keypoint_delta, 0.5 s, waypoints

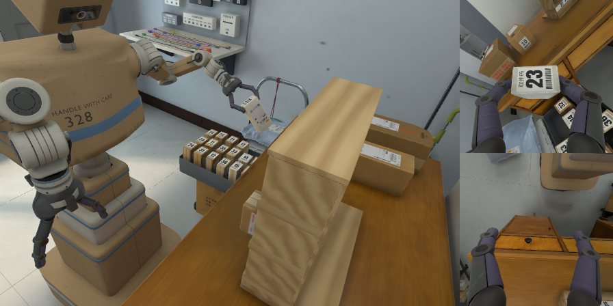R -291 509 372, 0 100 0, 50 0 87, 126, tips 0 -74 146, 0 74 147. L 126 491 1058, 70 38 -60, -69 56 -45, 64, tips 0 40 146, 0 -41 146. Base. Camera 915, 5 58 81, 100 -8 0

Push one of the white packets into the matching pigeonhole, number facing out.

R500500500500500500500500500t500500500i500500500 L487497389493444470440418423t500467490i500549482 B500500500
